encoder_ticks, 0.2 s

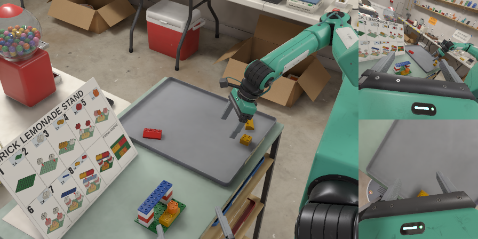R joints 81 68 -92 136 -112 65 33, 452 -224 93, 30 25 -92, 64 -77 0, 86. L joints -24 37 64 144 -56 67 -17, 326 341 328, 63 -77 -7, -75 -63 21, 110. Torso joints 585. Camera 118 803 1029, 34 -68 -65, -89 -46 1
2970,2820,1002,3600,773,2792,2420,86,1778,2470,2773,3683,1408,2810,1854,110,585

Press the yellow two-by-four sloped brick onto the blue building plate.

2952,2921,1008,3608,781,2780,2403,86,1778,2471,2773,3683,1407,2809,1854,110,585
